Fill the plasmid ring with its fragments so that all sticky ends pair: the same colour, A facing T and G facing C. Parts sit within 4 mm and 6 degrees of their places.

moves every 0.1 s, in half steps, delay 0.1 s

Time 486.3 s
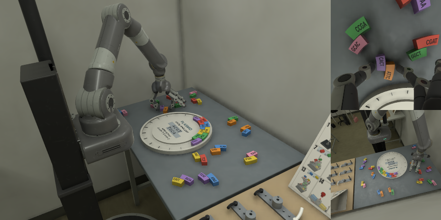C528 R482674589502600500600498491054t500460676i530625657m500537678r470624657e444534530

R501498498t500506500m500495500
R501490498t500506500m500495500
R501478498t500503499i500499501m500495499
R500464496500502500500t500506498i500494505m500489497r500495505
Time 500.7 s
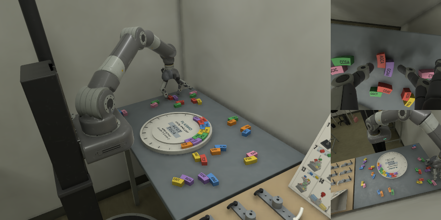C528 R496671627502600501589498546063t500455676i530625657m500542678r470625657e457561544

R500508500t500505500m500495500
Rt500505500m500495500
Rt500505500m500495500
Rt500505500m500495500
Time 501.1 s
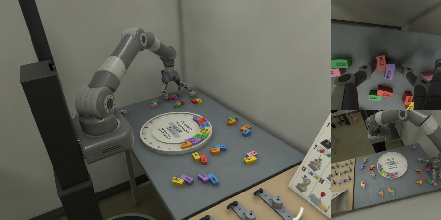C528 R496674627502600501589498546053t500460676i530625657m500537678r470625657e458562545

R500498500t500505500m500495500
R500490500t500505500m500495500
R500478500t500503499i500499501m500495499r500499501
R501464494t500506498i500494505m500489497r500494505
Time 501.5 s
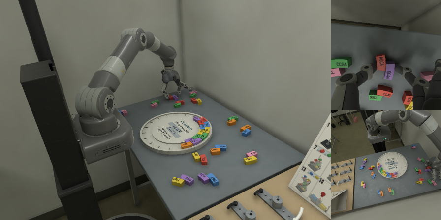C528 R496673627502600501589498546046t500464676i530625657m500534678r470625657e457562545

R503454486t500509497i500493506m500484495r500493506
R514454464500496500500i500493506r500493506
R522458441500494500500t500510498i500492506m500484496r500492506
R530472416500492500500i500492506m500485496r500492506
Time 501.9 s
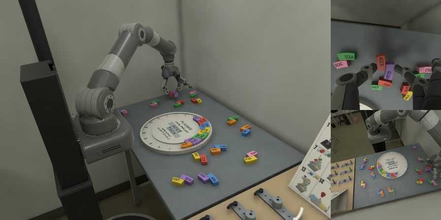C528 R497665625502600502588497547044t500465676i530619661m500532678r470619661e457554541

R538486397500488500500i500492506r500492506
R541496388497488501500i500492505r500492505
R542500386497488501500i500492505r500492505
R539500387499488502500
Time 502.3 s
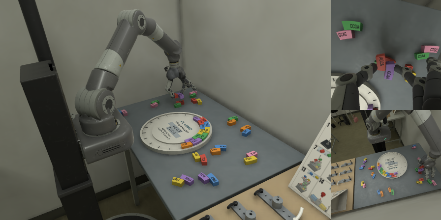C528 R506661602503600502584497554044t500465676i530610669m500532678r470610669e461539529

R540500385499488502500i500493504r500493504
R542500386498488499500
R541500388498488499500
R538500393499488502500i500497501r500497501
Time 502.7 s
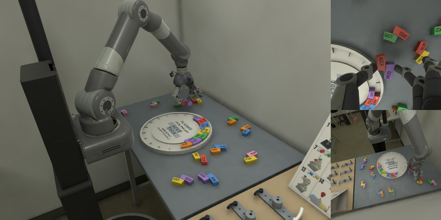C528 R515661577502600502578497562044t500465676i530602674m500532678r470601674e465529515

R536504401499490502500
R530508420498492499500i500497501r500497501
R519510442498494499500i500496501r500496501
R513510466497496501500
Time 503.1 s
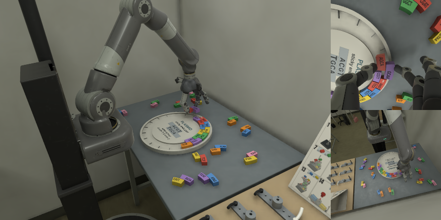C528 R522662555502600503573497568044t500465676i530598675m500532678r470598675e469524504

R508508482
R504504493
R499502497
hold
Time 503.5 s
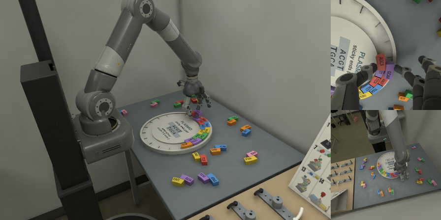C528 R524663550502600502572498569044t500465676i530594676m500532678r470594676e471524502

hold
hold
R500502500500498500500
R500506500
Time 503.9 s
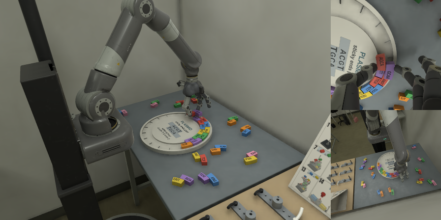C528 R524664550502600501572498570044t500465676i530594676m500532678r470594676e471524503

R500514500
R500520500
R500522500
R500520500
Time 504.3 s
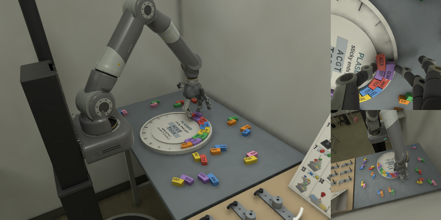C528 R524667550502600501571498570044t500465676i530594676m500532678r470594676e472526504

R500512500
R498504499503498499500
hold
R501500498500500500500
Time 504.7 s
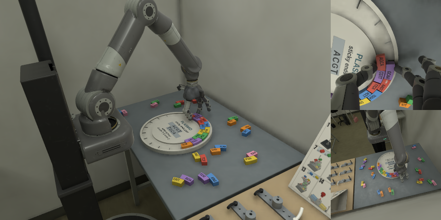C528 R524669550502600502571497571044t500465676i530594676m500532678r470594676e474527504

hold
hold
hold
R500502500t500505499m500492498
Rt500499500m500499500
